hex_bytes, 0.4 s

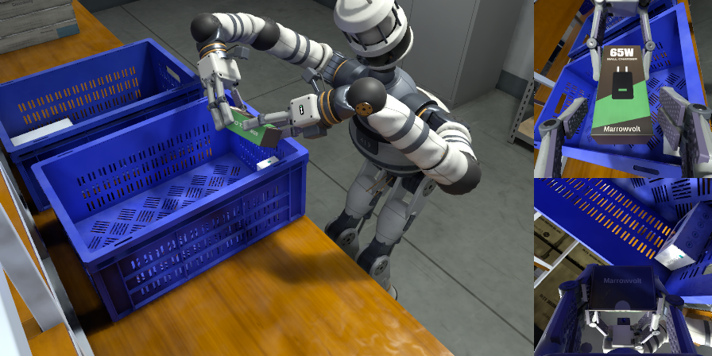R -90 589 850, 27 54 -80, 58 57 59, 57. L -27 575 804, -81 49 32, 57 57 59, 84. Camera 1763, -2 66 75, 100 3 0

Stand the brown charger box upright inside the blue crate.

9067DF6D47C08A56BE9338127FD53F8008008004D3
